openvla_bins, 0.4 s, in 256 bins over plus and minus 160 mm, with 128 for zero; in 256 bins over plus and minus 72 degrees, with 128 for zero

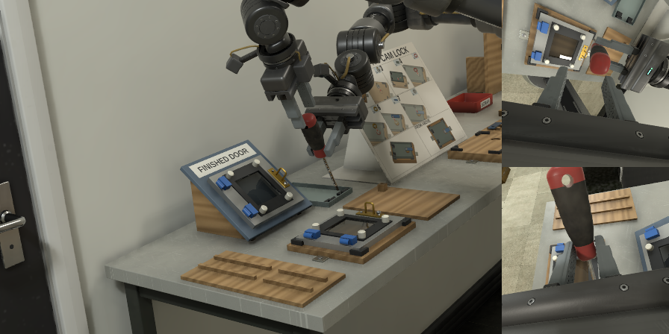R 134 -35 1540, -38 76 -52, -84 -5 54, 26. L 95 -100 1447, 35 71 61, 35 -70 62, 48. Base. Camera 560, -11 -96 -27

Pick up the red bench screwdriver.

128 127 127 127 128 128 0 125 119 137 131 131 130 111 128 128 128
